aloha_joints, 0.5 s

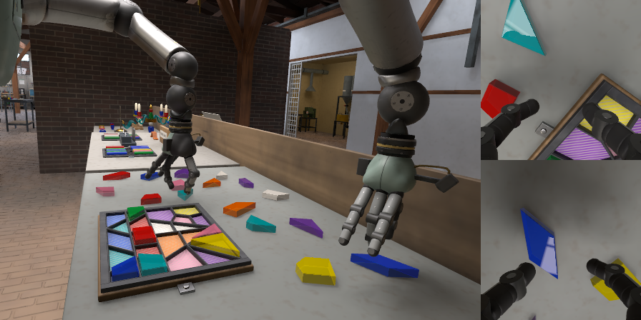R joints 90 26 -115 53 -72 15 -74, 652 -306 75, -4 -1 -100, -97 -23 4, 52, tips 0 -36 145, 23 102 129, 0 34 147, -23 102 129. L joints 99 32 -124 110 -60 -2 -83, 462 169 62, -1 1 -100, 37 -93 -1, 44, tips 0 31 145, 23 -103 129, 0 -30 146, -23 -103 129. Torso joints 850. Base. Camera 155 -595 298, 54 82 -19, 84 -54 5
[1.727, 0.557, -2.164, 1.925, -1.055, -0.040, -1.444, 0.35, 0.000, 0.031, 0.145, 0.023, -0.103, 0.129, 0.000, -0.030, 0.146, -0.023, -0.103, 0.129, 1.574, 0.461, -2.013, 0.929, -1.249, 0.268, -1.298, 0.41, 0.000, -0.036, 0.145, 0.023, 0.102, 0.129, 0.000, 0.034, 0.147, -0.023, 0.102, 0.129, 0.850, 0.000, 0.000, 0.000]

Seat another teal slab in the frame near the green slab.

[1.682, 0.655, -2.166, 1.703, -1.065, 0.024, -1.675, 0.35, 0.000, 0.032, 0.145, 0.023, -0.102, 0.129, 0.000, -0.030, 0.147, -0.023, -0.102, 0.129, 1.575, 0.464, -2.012, 0.932, -1.250, 0.268, -1.297, 0.42, 0.000, -0.036, 0.145, 0.023, 0.102, 0.129, 0.000, 0.034, 0.147, -0.023, 0.102, 0.129, 0.850, 0.000, 0.000, 0.000]
